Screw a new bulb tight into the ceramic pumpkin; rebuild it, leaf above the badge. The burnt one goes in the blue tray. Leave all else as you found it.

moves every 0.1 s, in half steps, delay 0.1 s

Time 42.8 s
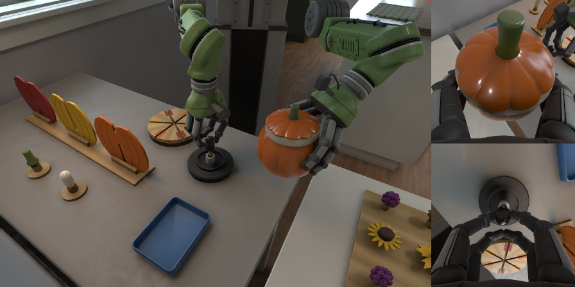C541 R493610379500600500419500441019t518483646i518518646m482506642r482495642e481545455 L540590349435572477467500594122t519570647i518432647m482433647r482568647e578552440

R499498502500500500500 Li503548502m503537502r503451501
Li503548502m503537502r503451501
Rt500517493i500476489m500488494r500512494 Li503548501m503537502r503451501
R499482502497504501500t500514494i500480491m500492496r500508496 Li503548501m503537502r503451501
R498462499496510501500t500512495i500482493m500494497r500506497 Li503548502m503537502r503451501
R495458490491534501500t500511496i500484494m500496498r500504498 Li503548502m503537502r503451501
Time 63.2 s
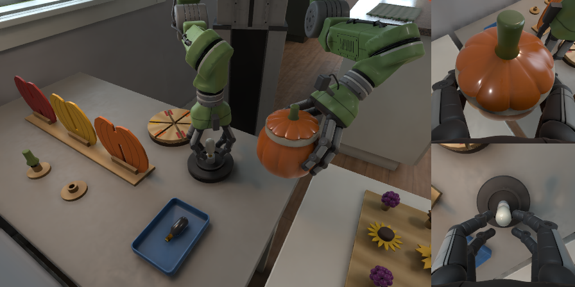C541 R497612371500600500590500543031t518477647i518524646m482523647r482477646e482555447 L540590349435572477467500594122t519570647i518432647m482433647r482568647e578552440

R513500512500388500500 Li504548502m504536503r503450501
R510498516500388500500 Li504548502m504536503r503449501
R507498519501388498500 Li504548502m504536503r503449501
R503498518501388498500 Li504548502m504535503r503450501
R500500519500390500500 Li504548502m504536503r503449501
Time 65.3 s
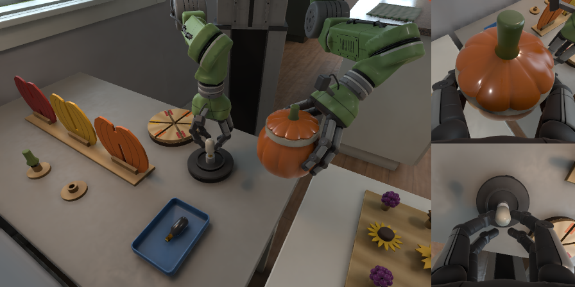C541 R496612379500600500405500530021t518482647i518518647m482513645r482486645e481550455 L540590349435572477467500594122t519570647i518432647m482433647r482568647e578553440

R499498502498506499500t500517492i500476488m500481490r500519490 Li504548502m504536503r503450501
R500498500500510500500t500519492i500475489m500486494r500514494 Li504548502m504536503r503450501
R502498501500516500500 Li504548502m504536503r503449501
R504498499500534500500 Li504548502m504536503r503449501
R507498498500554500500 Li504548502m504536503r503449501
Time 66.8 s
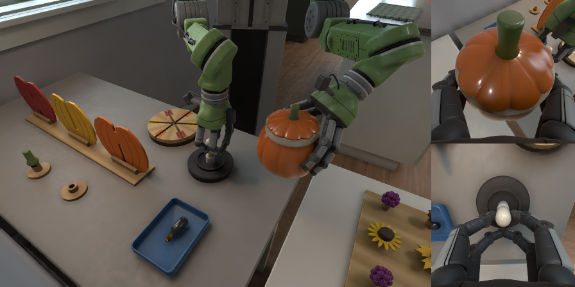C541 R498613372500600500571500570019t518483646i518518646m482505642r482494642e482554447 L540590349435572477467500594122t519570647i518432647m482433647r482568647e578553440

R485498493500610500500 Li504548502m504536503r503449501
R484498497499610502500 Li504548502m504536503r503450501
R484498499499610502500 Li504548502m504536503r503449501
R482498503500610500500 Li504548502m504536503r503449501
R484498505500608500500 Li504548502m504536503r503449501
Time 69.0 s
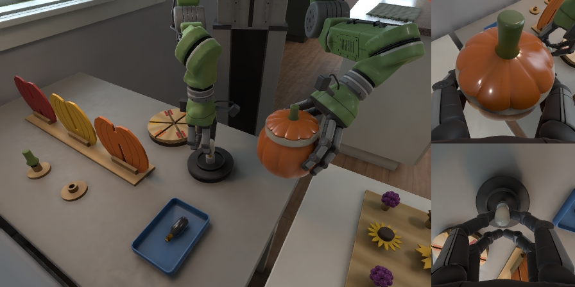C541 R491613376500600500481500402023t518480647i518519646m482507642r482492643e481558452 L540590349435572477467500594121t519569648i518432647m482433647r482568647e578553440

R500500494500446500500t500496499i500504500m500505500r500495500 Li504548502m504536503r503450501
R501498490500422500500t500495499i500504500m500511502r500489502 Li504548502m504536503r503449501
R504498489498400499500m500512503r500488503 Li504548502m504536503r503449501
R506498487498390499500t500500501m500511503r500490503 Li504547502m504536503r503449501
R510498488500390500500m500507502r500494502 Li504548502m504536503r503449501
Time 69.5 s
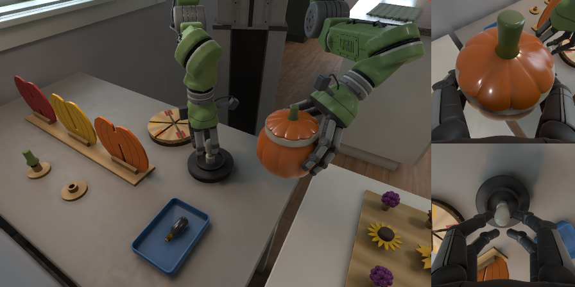C541 R491613373500600500547500412032t518475646i518523646m482518645r482482645e481557449 L539590349435572477467500594121t519569648i518432647m482433647r482568647e578553440

R513498492500390500500 Li504548502m504536503r503450501
R514498494500388500500m500502501r500498501 Li504548502m504536503r503449501
R516500497500388500500 Li504547502m504536503r503449501
R516498501500388500500 Li504548502m504536503r503449501
R515498505500388500500 Li504548502m504536503r503449501
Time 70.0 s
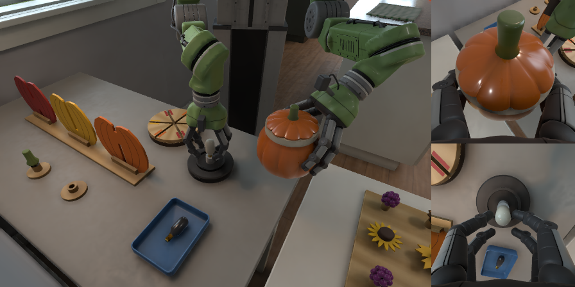C541 R495613370500600500600500495031t518476647i518523646m482523646r482477647e482555446 L540590349435572477467500594121t519569648i518432647m482433647r482568647e578553440

R517498507498388499500 Li504548502m504536503r503449501
R515500511501388498500 Li504548502m504536503r503449501
R512498514500388500500 Li504548502m504536503r503449501
R510498516500388500500 Li504548502m504536503r503449501
R507500517500388500500 Li504548502m504536503r503449501
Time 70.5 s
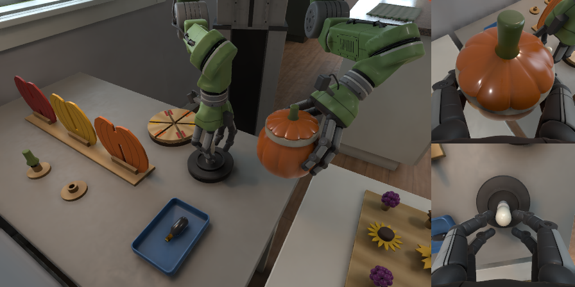C541 R499613373500600500555500584031t518476647i518523646m482523647r482477647e483554448 L540590349435572477467500594121t519569648i518432647m482433647r482568647e578553440

R502500520501390498500 Li504548502m504536503r503450501
R500498519499390497500 Li504548502m504536503r503449501
R496498518498388499500 Li504547502m504536503r503449501
R492498518500388500500 Li504548502m504536503r503449501
R488498517500388500500 Li504548502m504536503r503450501
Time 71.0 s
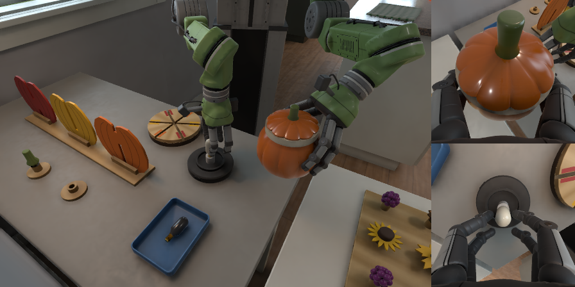C541 R499613377500600500455500590031t518477647i518524646m482523647r482477647e482552453 L540590349435572477467500594121t519569648i518432647m482433647r482568647e578553440

R488500513500390500500 Li504548502m504536503r503449501
R488500511500408500500 Li504547502m504536503r503449501
R491498508500432500500 Li504548502m504536503r503449501
R494498505498460499500 Li504548502m504536503r503449501
R497498503500484500500 Li504548502m504536503r503449501
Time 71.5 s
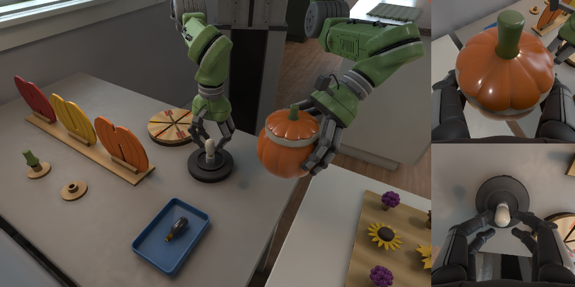C541 R496613379500600500404500529031t518477647i518524646m482523647r482477647e481551455 L539590349435572477467500594121t519569648i518432647m482433647r482568647e578553440

R499500502 Li504548502m504536503r503449501
Li504548502m504536503r503449501
Rt500503500i500499500m500499500r500502500 Li504548502m504536503r503449501
R499498502498502499500t500508500i500493500m500493500r500508500 Li504548502m504536503r503449501
R501498503498504499500t500506500i500491500m500492500r500508500 Li504548502m505536503r503449501
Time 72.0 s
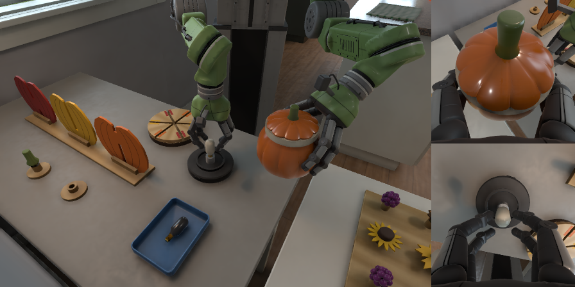C541 R496613379500600500403500526029t518478647i518523646m482523647r482478647e481551455 L540590349435572477467500594121t519569648i518432647m482433647r482568647e578553440

R501498504500504500500t500505498i500493498m500493498r500508498 Li504548502m505536503r503449501
R499498504500504500500t500510495i500487494m500487494r500513494 Li504548502m505536503r503449501
R499500502500506500500t500517492i500478489m500480490r500520489 Li504548502m505536503r503449501
R501498503500506500500t500518492i500477490m500481491r500519491 Li504548502m505536503r503449501
R501496503500510500500t500519492i500476490 Li504548502m505536503r503449501
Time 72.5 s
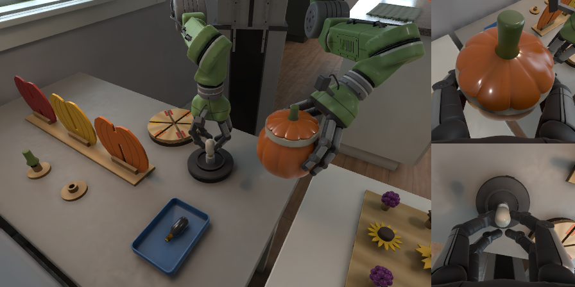C541 R496613379500600500405500530019t518482646i518517645m482506641r482495641e481551455 L540590349435572477467500594121t519569648i518432647m482433647r482568647e578553440

R501496503500516500500m500488495 Li504548502m505536503r503449501
R504498501500534500500 Li504548502m505536503r503449501
R507498498500554500500 Li504548502m505536503r503449501
R510498495499578502500 Li504548502m505536503r503450501
R511498493499598502500 Li504548502m505536503r503449501
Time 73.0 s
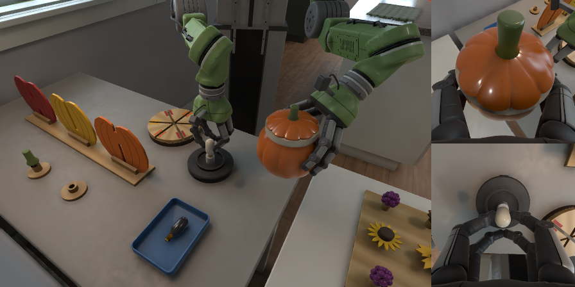C541 R497613379500600501415500553019t518483646i518517646m482506642r482495642e481552454 L540590349435572477467500594121t519569648i518432647m482433647r482568647e578553440

R509498490498608499500 Li504547502m505536503r503449501
R506498487498610499500 Li504548502m505536503r503449501
R504498487500610500500 Li504548502m505537503r503450501
R500498485500610500500 Li504548502m505537503r503450501
R497498484500612500500 Li504547502m505537503r503449501
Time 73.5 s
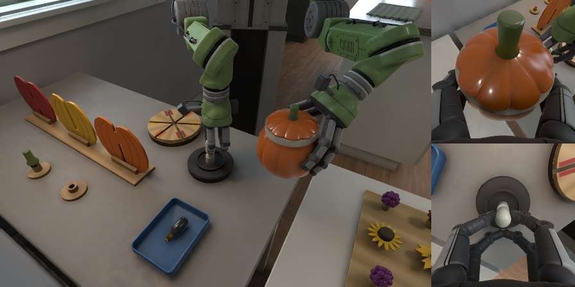C541 R499613375500600500506500600019t518483646i518518646m482506642r482495642e482554450 L539590349435572477467500594121t519569648i518432647m482433647r482568647e578553440

R494498486500612500500 Li504547502m505536503r503449501
R492498487500610500500 Li504548502m505536503r503449501
R488498490499610502500 Li504548502m505537503r503450501
R486498491499610502500 Li504548502m505537503r503450501
R485498495498610499500 Li504547502m505537503r503450501
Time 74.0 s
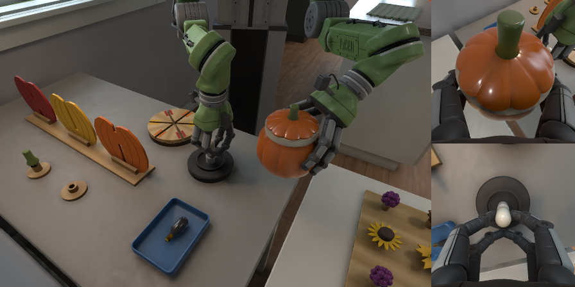C541 R497613371500600501589500546019t518483646i518518646m482506642r482495642e482555447 L539590349435572477467500594121t519569648i518432647m482433647r482568647e578553440

R484498499498612499500 Li504548502m505537503r503449501
R483498501500612500500 Li504547502m505537503r503450501
R484498503500610500500 Li504548502m505537503r503449501
R485498508499610502500 Li504547502m505537503r503450501
R486498510499610502500 Li504548502m505537503r503450501
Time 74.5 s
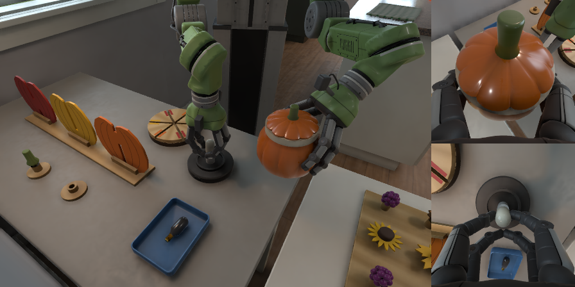C541 R493613372501600500585500447019t518483646i518518646m482506642r482495642e481556448 L539590349435572477467500594121t519569648i518432647m482433647r482568647e578553440

R488498513500612500500 Li504547502m505537503r502450501
R491498514500612500500 Li504548502m505537503r502450501
R493498515500610500500 Li504547502m505537503r502450501
R496498513499592502500 Li504547502m505537503r502450501
R498498512499570502500 Li504548502m505537503r502449501
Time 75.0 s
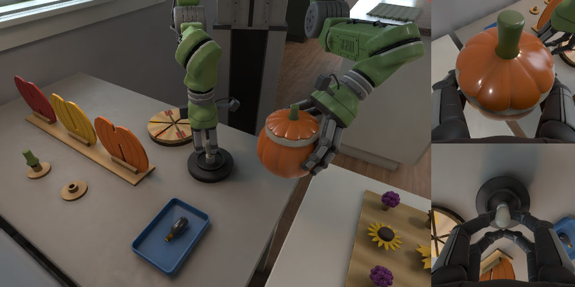C541 R491614375501600500501500400019t518483646i518517646m482506642r482495642e481558451 L540590349435572477467500594121t519569648i518432647m482433647r482568647e578553440

R498498508500542500500 Li504547502m505537503r502450501
Li504548502m505537503r502450501
Li504547502m505537503r502450501
Li504548502m505537503r502450501
Rt500516494i500479491m500490495r500510495 Li504547502m505537503r502450501
Rt500507498i500491497m500496498r500504498 Li504548502m505537503r502450501
R497498501500496500500t500499500i500500501m500501500r500499500 Li504547502m505537503r502450501
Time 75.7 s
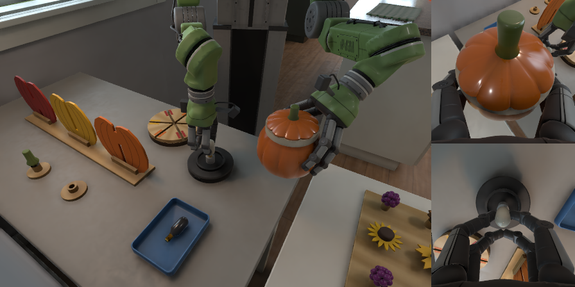C541 R491613376500600500475500403019t518482647i518517646m482506642r482494642e481558452 L540590349435572477467500594121t519569648i518432647m482433647r482568647e578553440

R498498499500490500500i500501500 Li504547502m505537503r502450501
R496498499499482502500t500499499i500502500m500502500r500499500 Li504548502m504537503r502450501
R497500497497466501500t500499499i500502499m500502500r500498500 Li504547502m504537503r502450501
R497500495498446499500t500497500i500505500m500505501r500495501 Li504548502m504537503r502450501
R501498492500422500500t500496500i500504500m500510503r500489503 Li504547502m504537503r502450501
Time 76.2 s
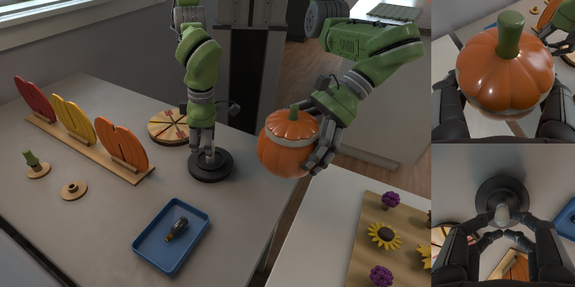C541 R490613375500600500501500400026t519479646i518521646m482509642r482491642e481558451 L539590349435572477467500594121t519569648i518432647m482433647r482568647e578553440

R504498487500402500500m500511503r500488503 Li504548502m504537503r502450501
R507498485500392500500t500499500m500510503r500490503 Li504547502m504537503r502450501
R510500488500388500500r500493502 Li504547502m504537503r502450501
R513498492500388500500m500504501 Li504547502m504537503r502450501
R514498494500390500500 Li504547502m504537503r502450501
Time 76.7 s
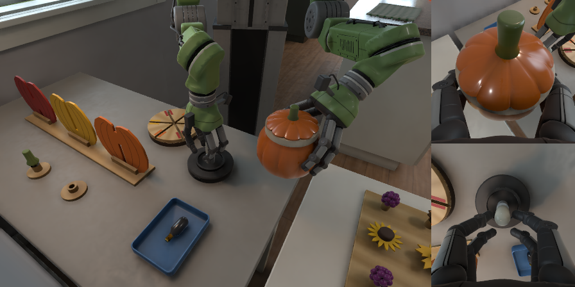C541 R493614371500600500584500445031t519476646i518523646m482522646r482478646e482556447 L539590349435572477467500594121t519569648i518432647m482433647r482568647e578553440

R515498499500390500500 Li504548502m504537503r502450501
R516498501500388500500r500499500 Li504547502m504537503r502450501
R516498503500388500500 Li504548502m504537503r502450501
R515500507500390500500 Li504547502m504537503r502450501
R513498511499390497500 Li504547502m504537503r502450501
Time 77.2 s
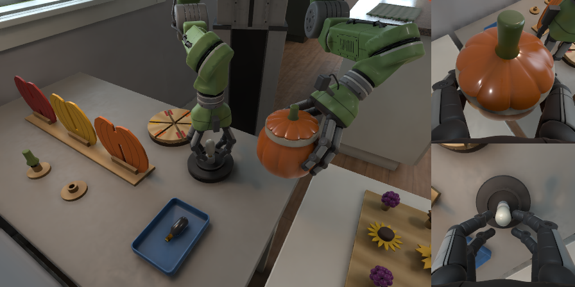C541 R497613371500600500590500544031t519476646i518523646m482523646r482477646e482555447 L540590349435572477467500594121t519569648i518432647m482433647r482568647e578553440

R512498514501390498500 Li504547502m504537503r502450501
R510498516500390500500 Li504547502m504537503r502450501
R507500517500388500500 Li504548502m504537503r502450501
R505500518498388499500 Li504547502m504537503r502450501
R500498519498388499500 Li504548502m504537503r502450501
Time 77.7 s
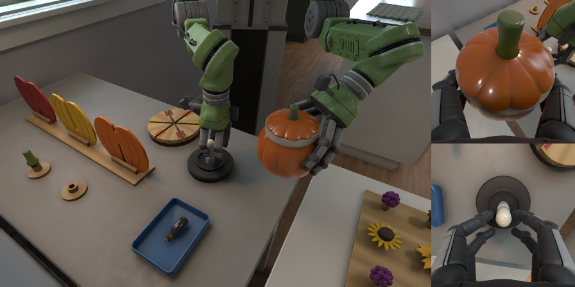C541 R499614374500600500509500600031t519476646i518523646m482523646r482477646e482554450 L540590349435572477467500594121t518569648i518432647m482433647r482568647e578553440

R496498518500390500500 Li504547502m504537503r502450501
R494498519500390500500 Li504547502m504537503r502450501
R490500518500390500500 Li504547502m504537503r502450501
R487500515500390500500 Li504547502m504537503r502450501
R489498509500406500500 Li504548502m504537503r502450501
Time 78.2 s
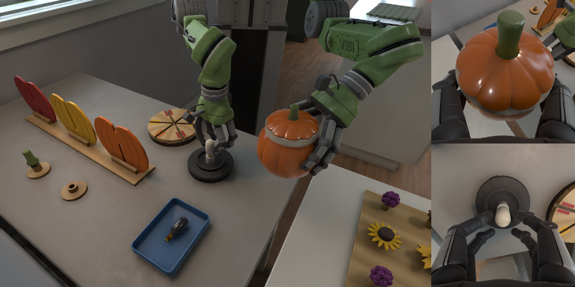C541 R498614379500600500419500559031t519476646i518523646m482523646r482477646e481552454 L540590349435572477467500594121t519569648i518432647m482433647r482568647e578553440

R492498506500430500500 Li504547502m504537503r502450501
R494500505500460500500 Li504547502m504537503r502450501
R497498503 Li504547502m504537503r502450501
Li504547502m504537503r502450501
R499498502500500500500 Li504547502m504537503r502450501
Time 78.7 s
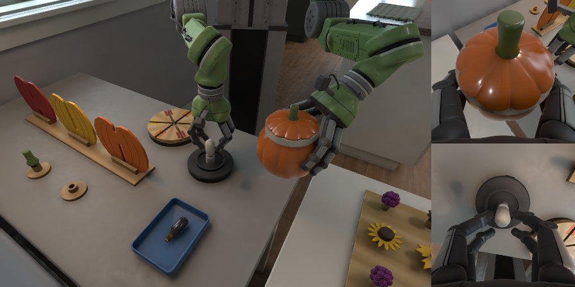C541 R496613379500600500404500529031t519476646i518523646m482523646r482477646e481552455 L540590349435572477467500594121t519569648i518432647m482433647r482568647e578553440

Li504547502m504537503r502450501
Li504548502m504537503r502450501
Rt500501500i500499500r500501500 Li504547502m504537503r502450501
Rt500507500i500494500m500494500r500507500 Li504547502m504537503r502450501
R501498503498504499500t500512500i500489500m500489500r500511500 Li504547502m504537503r502450501
Rt500504499i500494499m500494499r500506499 Li504547502m504537503r502450501
R501500503500504500500t500508496i500487495m500488495r500513495 Li504548502m504537503r502450501
R499500502500506500500t500514492i500477489m500482490r500519490 Li504547502m504537503r502450501
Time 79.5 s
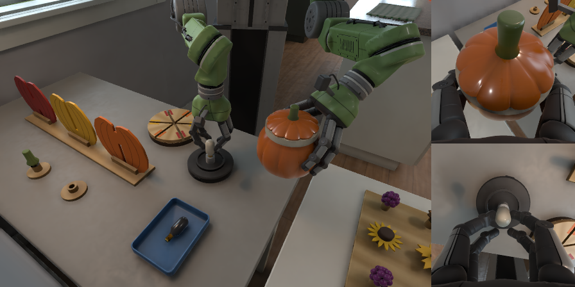C541 R496613379500600500405500531021t519482646i518518646m482513645r482487645e481552455 L540590349435572477467500594121t519569648i518432647m482433647r482568647e578553440

R501498503500506500500t500517493i500476489m500481491r500519491 Li504547502m504537503r502450501
R501498503500510500500t500518493i500475489m500486494r500514494 Li504547502m504537503r502450501
R501498503500516500500 Li504547502m504537503r502450501
R504498501500532500500 Li504548502m504537503r502450501
R507498498500554500500 Li504547502m504537503r502450501
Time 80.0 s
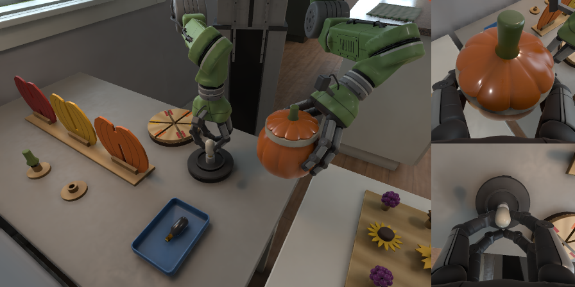C541 R497614379500600500411500545019t519483646i518517646m482506642r482495642e481552454 L540590349435572477467500594121t519569648i518432647m482433647r482568647e578553440

R510498495500580500500e504496489 Li504547502m504537503r502450501e501502498
R511498491500600500500 Li504547502m504537503r502450501
R510498488500608500500 Li504547502m504537503r502450501
R506498487500612500500 Li504547502m504537503r502450501
R503498484500614500500 Li504547502m504537503r502450501
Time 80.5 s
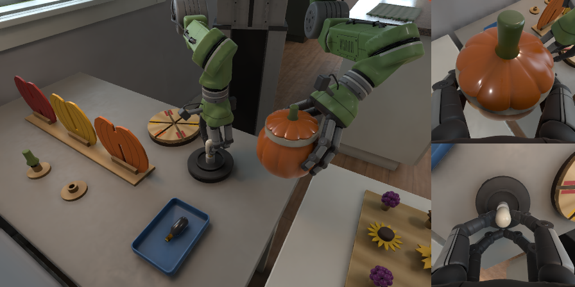C541 R499614376500600500480500598018t519483646i518518646m482506642r482495642e482553451 L539590349435572477467500594121t519569648i518432647m482433647r482568647e578553440

R500498485499614502500 Li504547502m504537503r502450501
R496498486499612502500 Li504547502m504537503r502450501
R494498486500612500500 Li504547502m504537503r502450501
R489498488498612499500 Li504547502m504537503r502450501
R487498489497612501500 Li504547502m504537503r502450501
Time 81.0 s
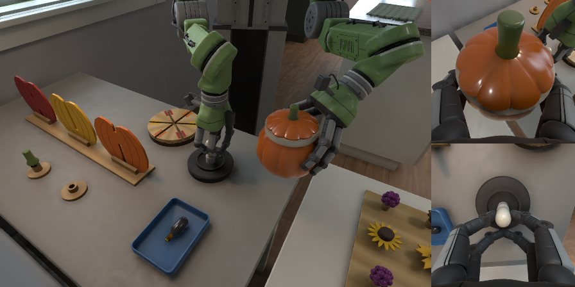C541 R498614372500600500575500566019t519483646i518518646m482506642r482495642e482554447 L539590349435572477467500594121t519569648i518432647m482433647r482568647e578553440

R486498491500614500500 Li504547502m504537503r502450501
R483498495500612500500 Li504547502m504537503r502450501
R484498499500612500500 Li504547502m504537503r502450501
R482498503499614502500 Li504547502m504537503r502450501
R484498505499614502500 Li504547502m504537503r502450501
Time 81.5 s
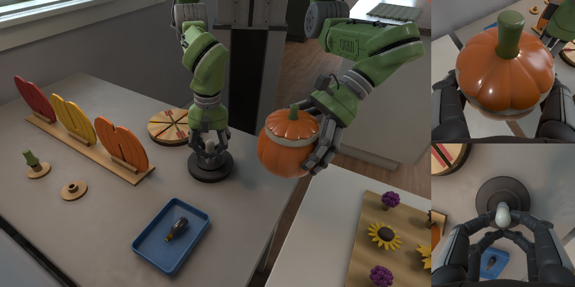C541 R494614371500600500595500468019t519483646i518518646m482506642r482495642e482555447 L540590349435572477467500594121t519569648i518432647m482433647r482568647e578553440

R485498508500612500500 Li504547502m504537503r502450501
R486498510500600500500 Li504547502m504538503r502450501
R491498510499584502500 Li504547502m504537503r502450501
R493498508499568502500 Li504547502m504538503r502450501
R493498508498554499500 Li504547502m504538503r502450501
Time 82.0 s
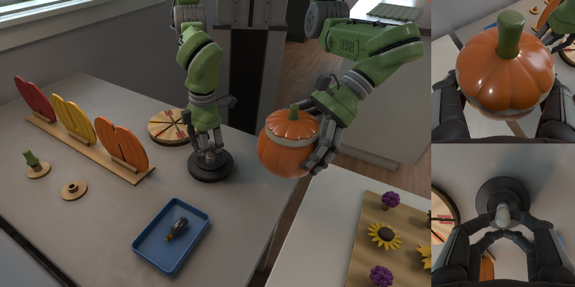C541 R491614373500600501538501407019t518483646i518517646m482506642r482495642e481557449 L540590349435572477467500594121t519569648i518432647m482433647r482568647e578553440

R494498506498546499500 Li504547502m504538503r502450501
R496498507500540500500 Li504547502m504538503r502450501
R496498507499538502500 Li504547502m504538503r502450501
R496500507499538502500 Li504547502m504538503r502450501
R496500507500536500500 Li504547502m504538503r502450501
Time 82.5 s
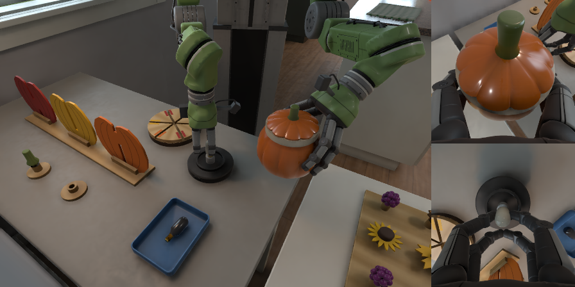C541 R491614375500600500501500400019t518483646i518517646m482506642r482495642e481557451 L540590349435572477467500594121t519569648i518432647m482433647r482568647e578553440

R498498506500530500500 Li504547502m504538503r502450501
R499500504500520500500 Li504547502m504538503r502450501
Li504547502m504538503r502450501
Li504547502m504538503r502450501
Li504547502m504538503r502450501
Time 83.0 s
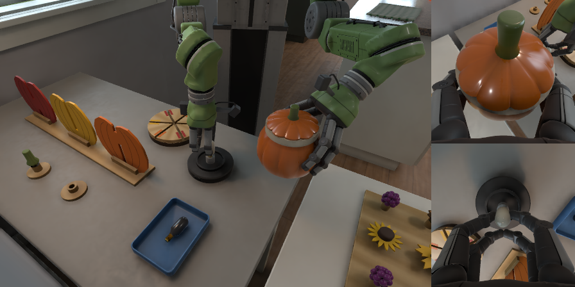C541 R491614376500600500486500401019t517482646i518517646m482506642r482495642e481558452 L540590349435572477467500594121t519569648i518432647m482433647r482568647e578553440

Rt501515494i499478491m500489495r500510495 Li504547502m504538503r502450501
R495498503500502500500t501506498i500491497m500495498r500504498 Li504547502m504538503r502450501
R495498503500504500500t500499500i500501500m500501500r500499500 Li504547502m504538503r502450501
Rt500499500 Li504547502m504538503r502450501
R497498503499500502500t500499500i500502500m500502500r500499500 Li504547502m504538503r502450501
R499484502t500499500i500502500m500502500r500498500 Li504547502m504538503r502450501
R499464502498498499500t500496500i500504500m500505501r500495501 Li504547502m504538503r502450501
